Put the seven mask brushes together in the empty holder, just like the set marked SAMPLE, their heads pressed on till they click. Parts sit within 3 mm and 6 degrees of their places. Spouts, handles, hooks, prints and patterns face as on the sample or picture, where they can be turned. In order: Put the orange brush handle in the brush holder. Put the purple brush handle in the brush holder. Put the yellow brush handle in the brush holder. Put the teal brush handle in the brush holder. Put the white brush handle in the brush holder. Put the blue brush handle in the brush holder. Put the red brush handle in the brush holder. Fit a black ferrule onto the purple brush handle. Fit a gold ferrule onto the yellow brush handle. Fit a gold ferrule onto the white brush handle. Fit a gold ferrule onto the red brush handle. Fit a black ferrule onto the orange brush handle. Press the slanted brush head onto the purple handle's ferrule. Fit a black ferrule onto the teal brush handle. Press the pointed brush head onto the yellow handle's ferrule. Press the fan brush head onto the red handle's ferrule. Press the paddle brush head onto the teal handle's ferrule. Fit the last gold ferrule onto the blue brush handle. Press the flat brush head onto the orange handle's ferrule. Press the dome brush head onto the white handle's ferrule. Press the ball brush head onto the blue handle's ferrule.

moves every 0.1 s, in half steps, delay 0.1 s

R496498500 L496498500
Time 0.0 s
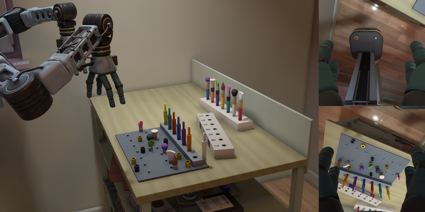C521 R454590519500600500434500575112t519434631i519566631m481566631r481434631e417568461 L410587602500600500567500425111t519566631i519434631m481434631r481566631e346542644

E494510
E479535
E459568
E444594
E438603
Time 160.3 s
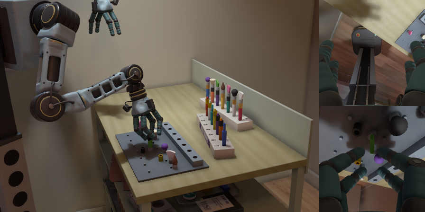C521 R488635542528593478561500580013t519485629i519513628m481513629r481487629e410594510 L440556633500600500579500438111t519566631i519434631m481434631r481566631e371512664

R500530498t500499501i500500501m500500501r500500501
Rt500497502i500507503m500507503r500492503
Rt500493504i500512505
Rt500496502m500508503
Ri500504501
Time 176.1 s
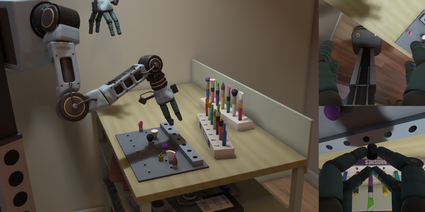C521 R511626558535594502493500600011t518487631i519514631m481506631r481494631e430597516 L440556633500600500579500438111t519566631i519434631m481434631r481566631e370512664

R610462568
R610460568
R608460569
R606462567502498498500
R600466563
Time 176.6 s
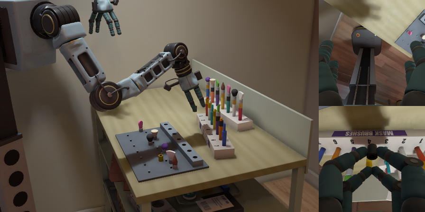C521 R533619572535594502492501600011t518487631i519514631m481506631r481494631e454592530 L440556633500600500579500438111t519566631i519434631m481434631r481566631e370512664

R582480551
R560494538
R533502523
R513502511500498498500
hold
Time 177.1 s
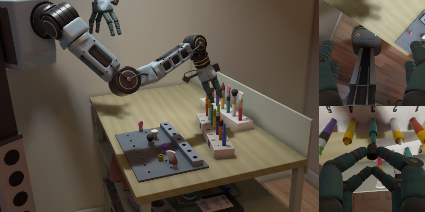C521 R549615582535593503492500600011t518487631i519514631m481506631r481494631e467584541 L440556634500600500579500438111t519566631i519434631m481434631r481566631e370512664

Rt500504498i501493498m500492497r500508497
Rt500502499i501496499m500495498r500505498
Ri501496499
hold
R494502499502500500500i501495498
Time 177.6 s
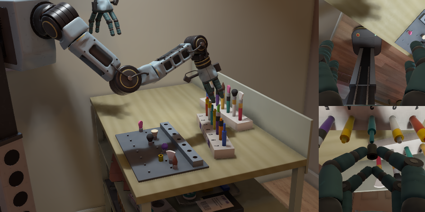C521 R550616582536593503491501600012t518486631i519514631m481506631r481494631e467584541 L440556633500600500579500438111t519566631i519434631m481434631r481566631e370512664

R492504499
R492506499
R494508499
R496508498
R496508498
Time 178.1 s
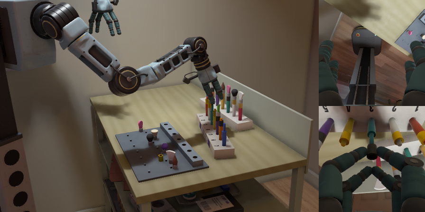C521 R549617582536593504491500600012t518486631i519514631m481506631r481494631e466585541 L440556633500600500579500438111t519566631i519434631m481434631r481566631e370512664

R496506500
R496506500
R498506500
R498506500
hold
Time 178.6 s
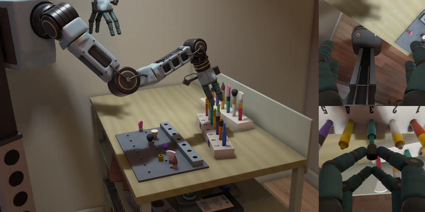C521 R549618582536593504491500600012t518486631i519514631m481506631r481494631e466585541 L440556633500600500579500438111t519566631i519434631m481434631r481566631e370512664

Rt500504498i501495498m500493497r500506497
Rt500503499i501497499m500494498r500505498
R496500498i501497500
Ri501497500
Ri501497499
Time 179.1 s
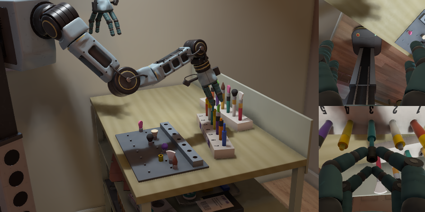C521 R549619582536593504491500600010t518487630i519513631m481506631r481494631e466585541 L440556633500600500579500438111t519566631i519434631m481434631r481566631e370512664

Rt500501500i501497499m500496498r500504498
Ri500499499m500499499r500501499
Rt500499500i500501500m500501500r500499500
R498498500t500497500i500504500m500503500r500497500
Rt500494500i500506500m500505500r500495500
Rt500491500i500508500m500513500r500488500
Rt500496500i500504500
